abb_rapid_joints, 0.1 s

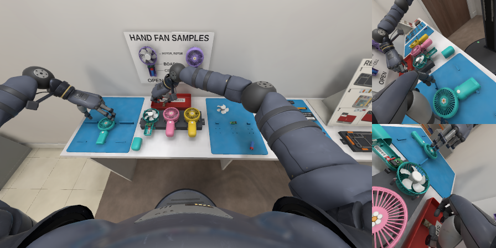R joints 79 4 -89 60 93 -50 -41, 615 109 31, 20 -5 -98, 5 100 -4, 11, tips 17 28 107, 17 65 108, 7 44 69, -10 41 61, -22 41 54. L joints 66 68 -67 82 118 -84 -83, 489 377 73, 0 0 -100, 5 100 0, 88, tips 15 5 124, 23 -99 125, 6 -99 125, -10 -40 66, -21 -39 59. Torso joints 623. Base. Head -2 55. Camera 123 -2 523, 57 -2 -82, -4 -100 0
T_ROB_R: MoveAbsJ [79.2,4.5,-89.1,59.9,92.6,-49.7,-40.5], vmax, fine, tool0;
T_ROB_R: g_MoveTo 11.4;
T_ROB_R: Set_thumb [17.4,28.2,106.7];
T_ROB_R: Set_index [17.4,65.0,108.2];
T_ROB_R: Set_middle [6.6,44.4,68.5];
T_ROB_R: Set_ring [-10.0,40.6,60.5];
T_ROB_R: Set_little [-22.1,40.7,53.5];
T_ROB_L: MoveAbsJ [66.2,68.3,-67.0,82.1,117.8,-83.9,-82.8], vmax, fine, tool0;
T_ROB_L: g_MoveTo 88.3;
T_ROB_L: Set_thumb [15.2,4.7,124.4];
T_ROB_L: Set_index [23.4,-98.5,125.5];
T_ROB_L: Set_middle [6.1,-98.6,125.5];
T_ROB_L: Set_ring [-9.5,-40.4,66.4];
T_ROB_L: Set_little [-21.2,-39.4,59.1];
Set_torso [622.8];
Set_base [0.0,0.0,0.0];
Set_head [-2.0,55.0];

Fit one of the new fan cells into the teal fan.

T_ROB_R: MoveAbsJ [84.5,6.2,-89.5,63.5,95.6,-52.2,-37.9], vmax, fine, tool0;
T_ROB_R: g_MoveTo 11.0;
T_ROB_R: Set_thumb [17.4,27.7,106.7];
T_ROB_R: Set_index [17.1,65.2,108.2];
T_ROB_R: Set_middle [6.6,43.4,73.5];
T_ROB_R: Set_ring [-10.0,40.6,62.2];
T_ROB_R: Set_little [-21.1,39.0,58.2];
T_ROB_L: MoveAbsJ [66.5,68.4,-66.9,82.3,117.8,-84.1,-82.5], vmax, fine, tool0;
T_ROB_L: g_MoveTo 88.5;
T_ROB_L: Set_thumb [15.1,5.2,124.5];
T_ROB_L: Set_middle [6.0,-98.8,125.5];
T_ROB_L: Set_ring [-9.5,-40.4,65.9];
T_ROB_L: Set_little [-20.8,-39.4,58.5];
Set_torso [620.7];
Set_head [-1.9,54.9];
